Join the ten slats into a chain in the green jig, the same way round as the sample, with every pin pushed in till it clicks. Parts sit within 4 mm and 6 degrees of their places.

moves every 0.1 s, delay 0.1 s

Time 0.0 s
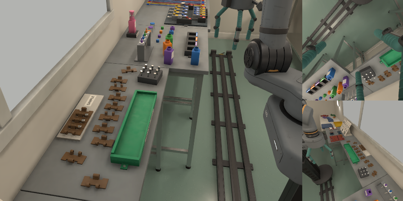C536 R585611494500600500483500402128e587521437

hold
B500497500
B500491500
B500481500
B500471500
B500462499
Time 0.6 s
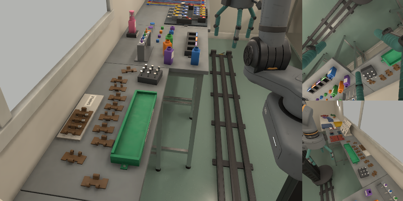C536 R585611499500600501483501402128e587521441

B500455499
B500448499
B500442499
B500438499
B500434499
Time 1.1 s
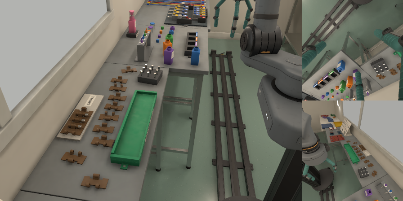C536 R590611527500600501482501402128e592521466

B501433499
B501432499
B500432500
B500434500
B500438499
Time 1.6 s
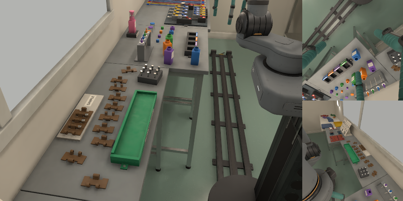C536 R597611564500600500482500402128e598521503

B501443499
B501448499
B500455499
B500463499
B500471500
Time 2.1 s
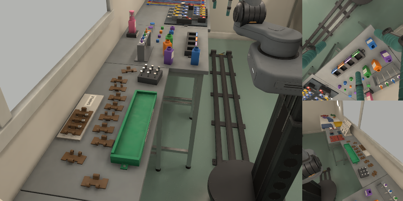C536 R602611593500600500482500402128e603521533

B500480500
B501490500
hold
hold
hold
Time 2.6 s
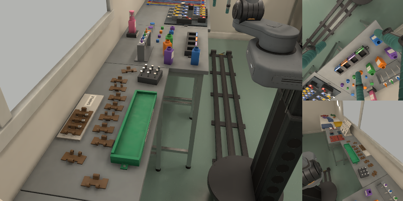C536 R603611600500600500482500402128e605521543

hold
hold
hold
hold
hold
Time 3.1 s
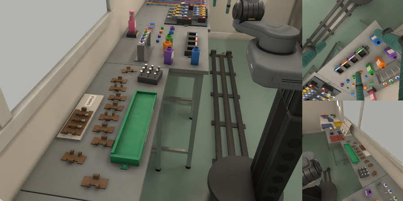C536 R603611600500600500482500402128e605521542

hold
hold
R492501498500497500500
R481503495500494500460
R464506491500493500460
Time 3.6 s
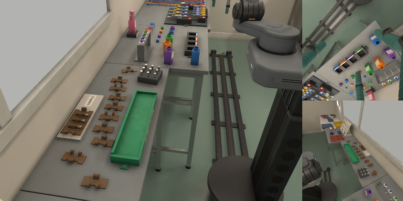C536 R601611599500600500485500401128e604521542

R450508488500492500460
R442508486501492501460
R440508485501492501460
R440509485500492501460
R439510486500492501460
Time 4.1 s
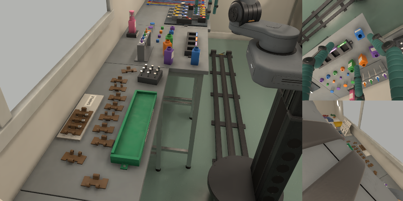C536 R572616592500600501499501400091e594522539

R438510486501492501460
R438509485501492502460
R439508485500492502465
R439509486500492502500
R439509487501493502500
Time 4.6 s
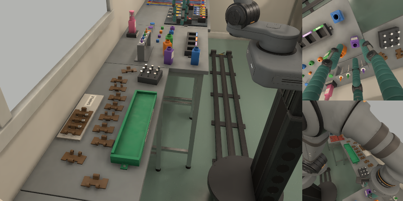C536 R542620585499600501513501401050e576526540

R438510486501494502500
R438511486
R439514487
R441524487
R443534488501500502500
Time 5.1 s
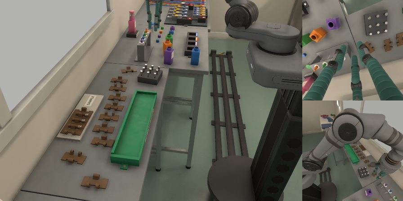C536 R505628576498600501521501402033e555538541

R447541489
R451545490
R456549492
R463552494
R477551498501500502500
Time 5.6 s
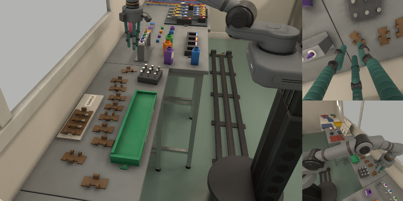C536 R479652569498600501521502402033e534565541

R489545502
R496532503
R499520504500500502500
R500509503
R500503502
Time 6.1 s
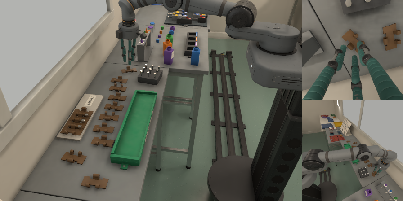C536 R474670568496600502521503402033e529583541

hold
hold
R499505500
R497511499500501501500
R497517499
R498520499
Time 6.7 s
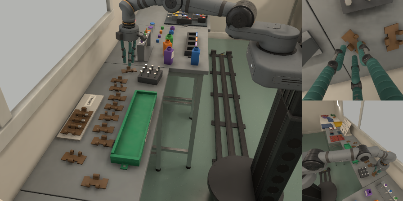C536 R474673568495600502521503402033e529585542

R499518500
R499513500
R500507501
hold
hold
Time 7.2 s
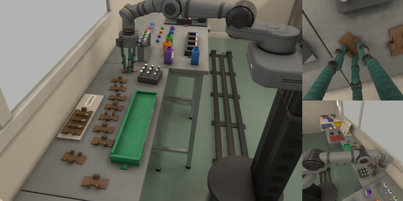C536 R473681568495600502521503402033e528591542

R500501500501500500486
hold
R500500499500500500500
hold
hold
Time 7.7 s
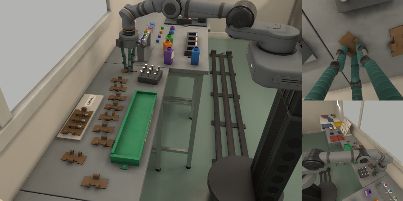C536 R473681568495600503521504402025e528591541

hold
hold
R500500500500500500504
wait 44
R500491500
R500481500
R501469498500501500500
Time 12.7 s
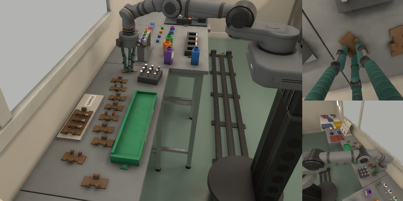C536 R473680568495600503521504402025e528589541

R502462495500503500500
R505465488500510499500
R508474480500516499500
R509486473500518499500
R511494468500518499500
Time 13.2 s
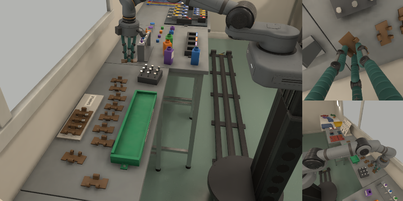C536 R475663563495600503507504400025e530571537

R514498460500515500500e502474467
R516499453500510500500
R518499448500505499500
R519500447
R519501449
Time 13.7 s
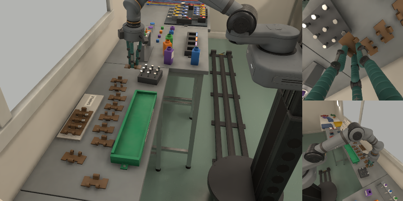C536 R481661543495600504484504401025e532556519

R518500448
R518500447
R518501448
R517508451
R515515455
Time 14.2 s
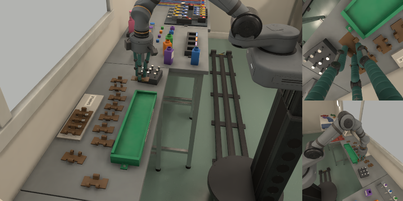C536 R492662512495600504483504401025e537546499

R512520466
R507519478
R503511490
hold
hold
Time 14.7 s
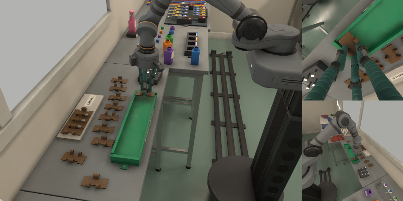C536 R497670496496600504484504401025e535549489

hold
R500500500
R500502501
R499505502500501502500
R498507502
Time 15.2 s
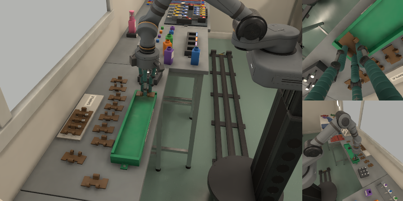C536 R497671496496600504483503401025e535549489

R499509501
R499510501
R499508502
R499505503
R500503503
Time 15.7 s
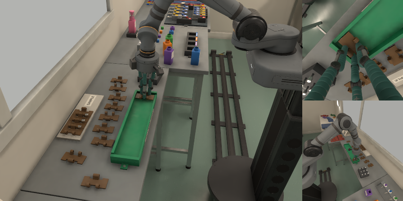C536 R497675497494600504483503402025e533552490

R500502502
R500502501
R500502500
hold
hold
R500501500499500500510
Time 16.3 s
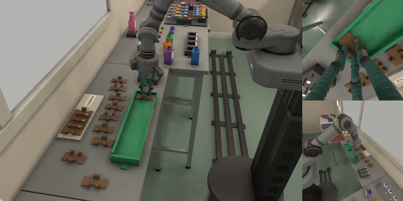C536 R497676498495600504483503402025e533553490

R500501500499500500505
hold
hold
R500496499
R500488499
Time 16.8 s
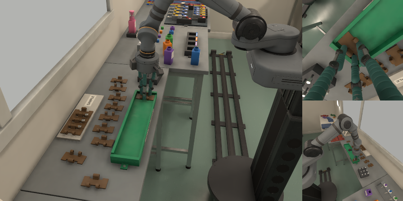C536 R497676498495600503483502402030e532553491

R498484502500502501528
R495486507500506501500
R487491517500516500500
R476497529499529500500
R469501539498539501500
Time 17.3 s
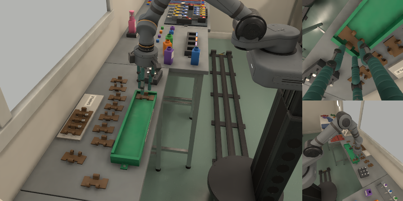C536 R494669501494600504471502404041e534550492

R466501543498544502500
R465500544498543502500
R464500544498539502500
R464501543498529502500
R464501543498517503500
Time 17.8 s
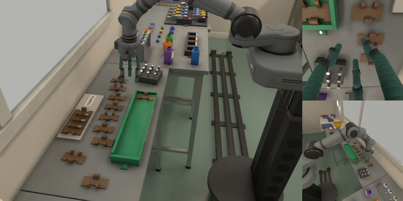C536 R476670524496600504413498452058e527564507

R469500537499507503500
R478500525
R487500513499499502500
R493499505
R497499501
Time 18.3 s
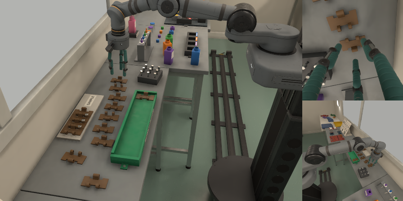C536 R463670540495600502406496466058e522583522

R499499500501500501500
R499500500
hold
hold
R500505500
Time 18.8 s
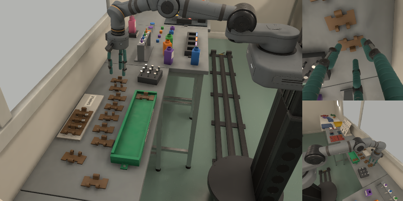C536 R462670540493600502406495466058e522583522

R500511499499500500500
R500518499
R500521501
R500518501
R500513501
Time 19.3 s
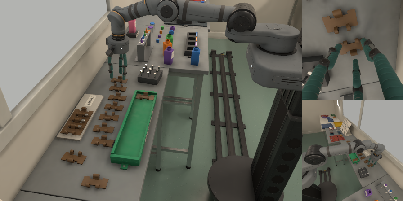C536 R463677540494600501406494466058e522589522

R499507500
hold
hold
R500500500500500500487
hold
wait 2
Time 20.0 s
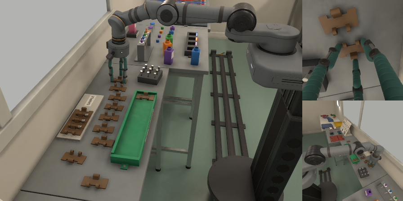C536 R463681540494600501406494466058e522592522

hold
hold
hold
hold
R500500500500500500493
